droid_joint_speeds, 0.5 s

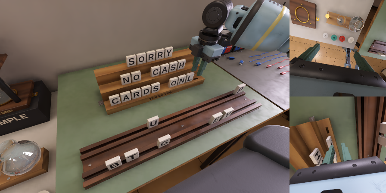R joints 124 64 -87 92 93 -97 -61, 524 -417 972, 1 0 -100, -100 1 -1, 24. L joints 14 119 34 111 123 -95 35, 403 382 1117, 0 0 -100, 0 -100 0, 110. Torso joints 388. Base. Head -24 46. Camera 195 -32 1291, 63 -28 -72, -41 -91 0

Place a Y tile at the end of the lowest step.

[0.04, 0.61, 0.04, 0.88, 0.11, -0.04, 0.28, 0.78, 0.00, 0.00, 0.00, -0.01, 0.00, -0.01, 0.00, 0.00, -0.003, 0.000, 0.000, 0.000, 0.00, 0.00]
